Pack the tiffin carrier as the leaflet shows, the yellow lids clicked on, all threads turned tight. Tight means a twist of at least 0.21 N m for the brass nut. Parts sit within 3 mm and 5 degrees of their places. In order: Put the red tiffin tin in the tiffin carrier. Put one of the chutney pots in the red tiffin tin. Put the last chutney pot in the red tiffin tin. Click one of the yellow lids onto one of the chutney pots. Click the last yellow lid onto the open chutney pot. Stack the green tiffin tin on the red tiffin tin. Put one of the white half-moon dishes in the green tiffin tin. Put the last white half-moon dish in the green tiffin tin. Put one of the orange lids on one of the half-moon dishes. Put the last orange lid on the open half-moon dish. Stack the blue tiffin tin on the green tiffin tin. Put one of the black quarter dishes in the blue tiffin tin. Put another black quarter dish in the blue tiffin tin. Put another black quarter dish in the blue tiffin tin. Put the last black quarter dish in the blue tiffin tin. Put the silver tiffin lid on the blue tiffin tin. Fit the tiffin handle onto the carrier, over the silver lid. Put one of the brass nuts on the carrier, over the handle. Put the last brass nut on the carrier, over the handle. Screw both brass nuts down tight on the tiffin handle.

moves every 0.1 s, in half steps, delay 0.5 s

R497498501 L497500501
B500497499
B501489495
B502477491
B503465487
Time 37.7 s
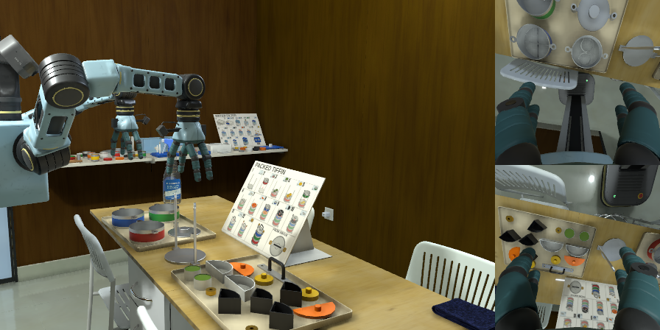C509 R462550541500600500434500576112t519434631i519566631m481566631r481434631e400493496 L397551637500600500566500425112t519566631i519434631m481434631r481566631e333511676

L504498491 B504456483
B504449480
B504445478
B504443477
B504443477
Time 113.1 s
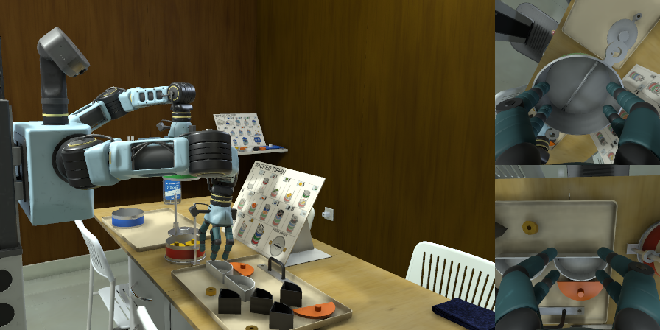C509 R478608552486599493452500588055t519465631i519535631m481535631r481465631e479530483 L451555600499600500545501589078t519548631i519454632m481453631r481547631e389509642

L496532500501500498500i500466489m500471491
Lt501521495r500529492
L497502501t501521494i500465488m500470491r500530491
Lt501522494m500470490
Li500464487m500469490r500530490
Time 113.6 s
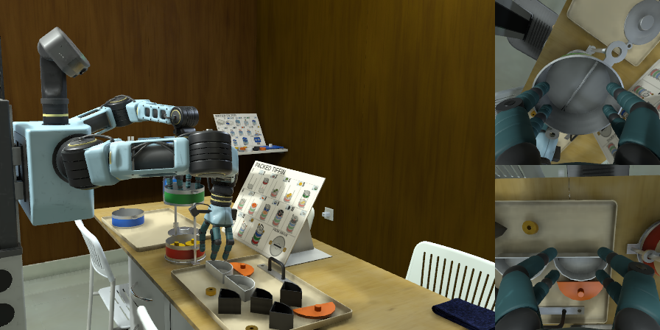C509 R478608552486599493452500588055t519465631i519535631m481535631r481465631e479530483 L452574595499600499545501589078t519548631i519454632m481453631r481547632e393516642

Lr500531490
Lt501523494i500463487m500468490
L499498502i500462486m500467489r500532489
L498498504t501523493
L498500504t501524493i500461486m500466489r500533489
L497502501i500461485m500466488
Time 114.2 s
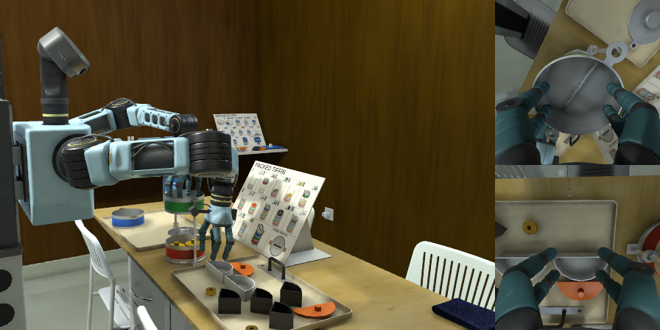C509 R478608552486599493452500588055t519465631i519535631m481535631r481465631e479530483 L452578595500600500545500589078t519548631i519454632m481453631r481547632e393517642

L497504501i500460485m500465488r500534489
L498508499t501525493i500460484r500534488
L498510499i500459484r500535488
L498510499m500464487
L497510501t501526492i500458483m500463487r500536487
L497510501
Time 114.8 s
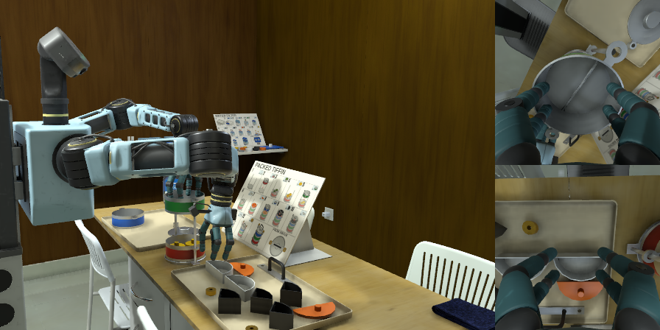C509 R478608552486599493452500588055t519465631i519535631m481535631r481465631e479530483 L452578595500600500545500589078t519548631i519454632m481453631r481547631e393517642

Lt501527492i500457482m500462486r500537487
Li500456482
Li500456481r500538486
Lt501528492i500455481m500461485
hold
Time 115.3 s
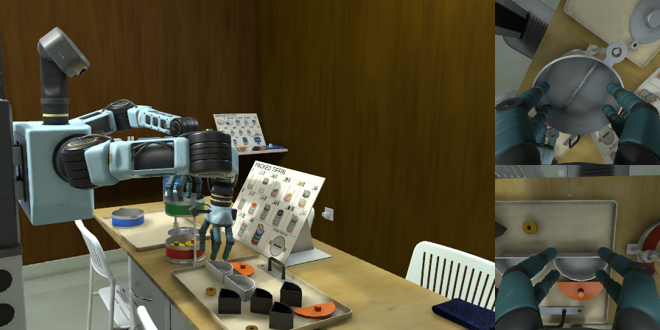C509 R478608552486599493452500588055t519465631i519535631m481535631r481465631e479530483 L453581595500600500545500589078t519548631i519454631m481453631r481547631e393518643

Lm500460484r500539485
L496508498t501529491
L496528498m500459484r500540485e503506499
L496552498r500540484
L498570499t501530491m500458483r500541484
L496580500
L496582500t501530490m500457482r500541483
L496570500i500455481r500542483
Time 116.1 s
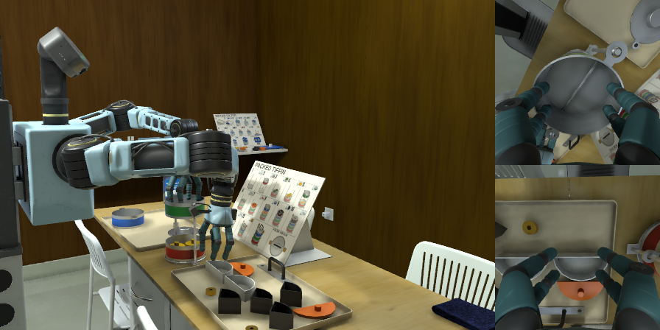C509 R478608552486599493452500588055t519465631i519535631m481535631r481465631e479530483 L452584595500600500545500589078t519548631i519454632m481453631r481547631e393519643

L496552500t501531490
L496532498m500456482r500543482
hold
Lt501532489m500456481
L497500501
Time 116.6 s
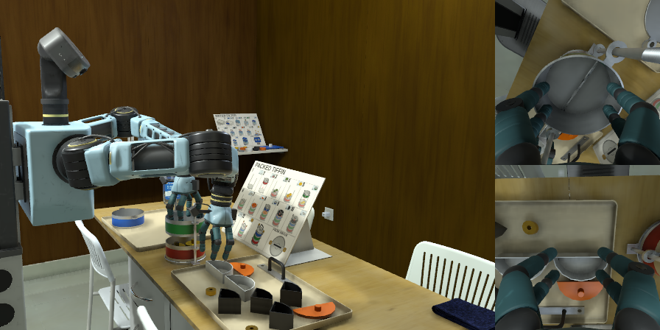C509 R478608552486599493452500588055t519465631i519535631m481535631r481465631e479530483 L452600595500600500545500589078t518548631i519454632m481453631r481547631e395525642

Lr500544481
hold
hold
L498498499t501512497i500481495m500481495r500519495
Lt500500499i500497499m500498499r500503499
Lt500497500i500502500m500503500r500498500
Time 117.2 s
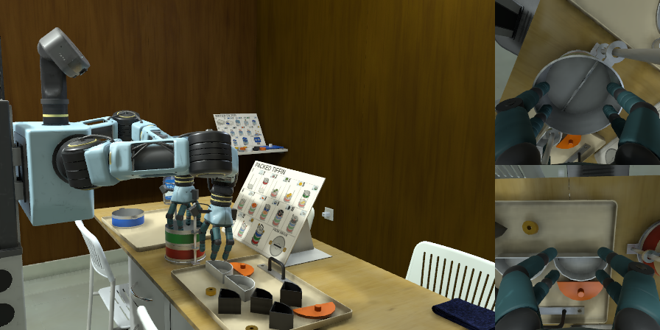C509 R478608552486599493452500588055t519465631i519535631m481535631r481465631e479530483 L452603595500600500545500589078t518548631i519454632m481453631r481547631e396527642

Lt500495500i500504500m500505500r500496500
Lt500494500r500495500
hold
Lt500492500i500513500m500513500r500487500
Lt500499500i500501500m500502500r500499500
R497500501 L497496501m500499500r500501500
R495510502 L497478501m500495500
R493524505 L497454501
R492542507 L498420499i500499500
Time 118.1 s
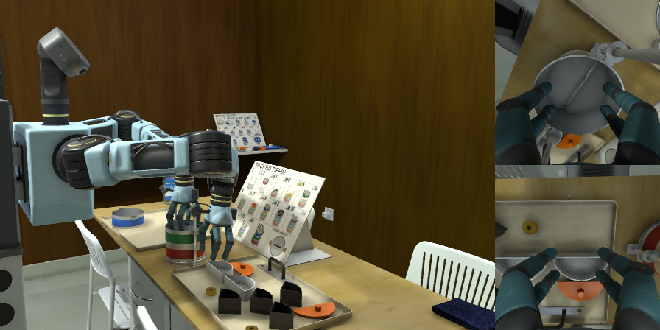C509 R478608552486599493452500588055t519465631i519535631m481535631r481465631e479530483 L452603595500600500545500589064t519540631i519460631m481460631r481540631e396527642

R492552507 L498392499
R493552505 L496374503
R495542502 L490372511
R496526500 L471396535
L448432564
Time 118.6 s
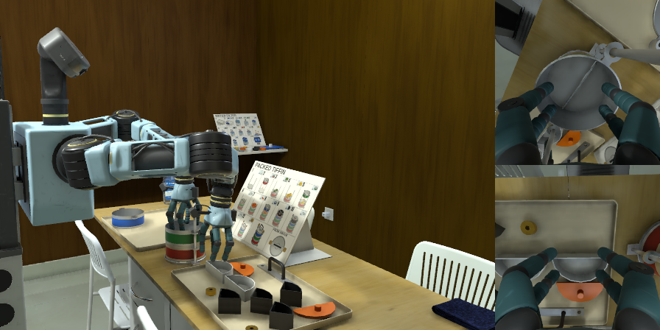C509 R477612553486599493452500588055t519465631i519535631m481535631r481465631e479532485 L452597595500600500545500589065t519541631i519459631m481459631r481541631e395524643

L431476589e411494556
L420508601
L418530606
L418538606
L418540606502498501500
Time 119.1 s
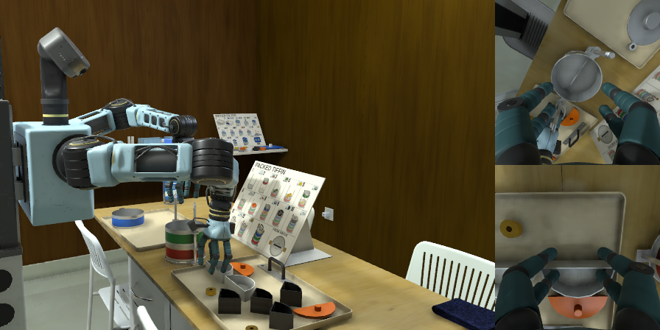C509 R476620553486599493452500588055t519465631i519535631m481535631r481465631e480535487 L449574600500600500545500589065t519541631i519459631m481459631r481541631e387515646

L418542606
L416542606
L416542606501498503500
L416540606
L418540606
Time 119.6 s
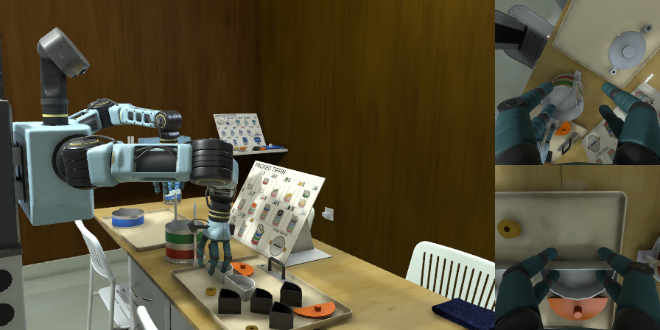C509 R476620553486599493452500588055t519465631i519535631m481535631r481465631e480535487 L435577619501600499545500589065t519541631i519459631m481459631r481541631e365520658

L416542606
L416542606502498501500
L416540606
L416540606
L418540606
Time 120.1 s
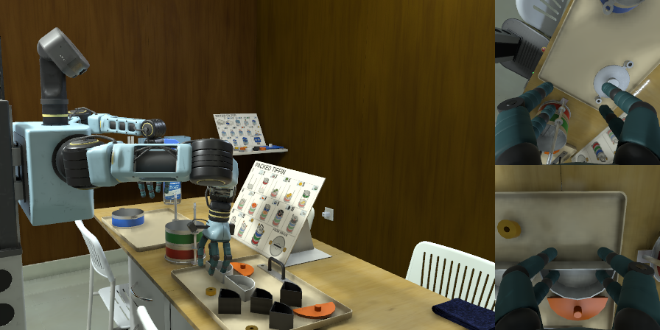C509 R476620553486599493452500588055t519465631i519535631m481535631r481465631e480535487 L418586641501600499544500590065t519541631i519459631m481459631r481541631e342529661

L418542606
L419540605
L422540598502498501500
L439542572
L460544545
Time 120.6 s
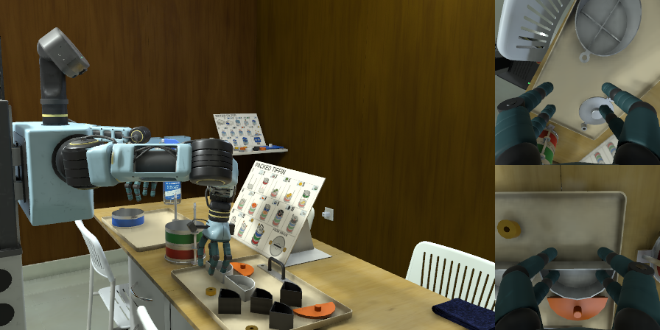C509 R476620553486599493452500588055t519465631i519535631m481535631r481465631e480535487 L400595665501600499544500590065t519541631i519459631m481459631r481541631e324536657

L480534521
hold
hold
hold
hold
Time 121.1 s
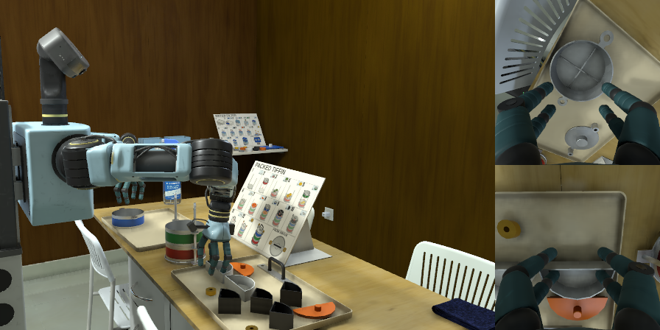C509 R476619553486599493452500588055t519465631i519535631m481535631r481465631e480535487 L387602682501600499543501590065t519541631i519459631m481459631r481541631e316539653

Rt500507500i500493500m500510500r500490500
hold
Rm500509500r500491500
hold
Rm500503500r500497500
Rm500506500r500495500
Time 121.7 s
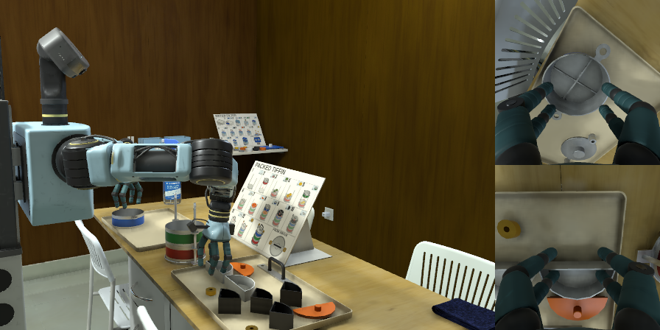C509 R476620553486599493452500588052t519466631i519534631m481537631r481463631e480535487 L386606684500600500543500590065t519541631i519459631m481459631r481541631e316539653

Rm500507500r500493499
Rm500508500r500491499
Rm500509499r500489498
Rm500511499r500487498
Rm500512498
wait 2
R499478497
R499454497
R501420498
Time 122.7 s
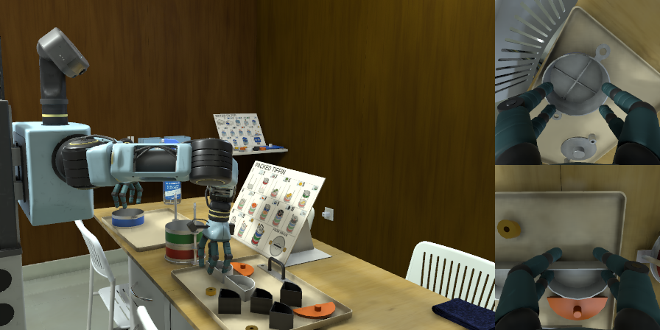C509 R476619553486599493452500588041t519471631i519529631m481544631r481456631e480535487 L386606684500600500543500590065t519541631i519459631m481459631r481541631e316539653

R499398497
R499384497
R499380497
R498378499
R498376499
R499376497e488452496
R499376497
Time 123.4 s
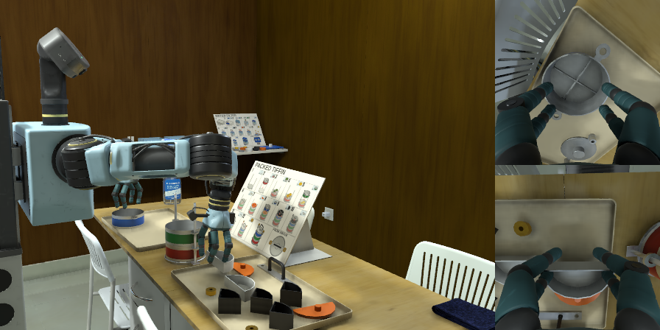C509 R476604553486599493453500588041t519471631i519529631m481544631r481455631e479529483 L386606684500600500543500590065t519541631i519459631m481459631r481541631e316539653

R499378497
R495380502
R484388519 L499498497
R470402543501500498500
R452434574
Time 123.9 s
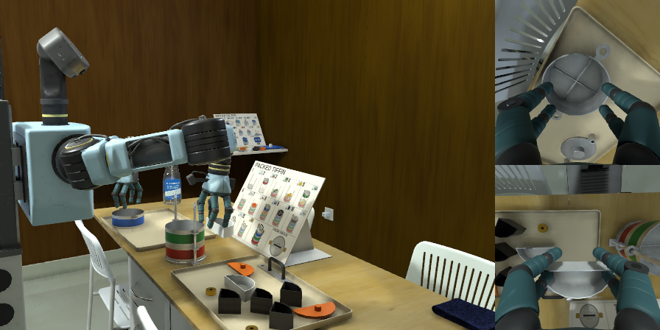C509 R476579554486599493452500588041t519471631i519529631m481544631r481455631e477520481 L386606684500600500543500590065t519541631i519459631m481459631r481541631e316539653

R436468598502498496500
R428494612502498496500
R424506616504498497500
R423514618504498496500e473486616
R425522615e468492614
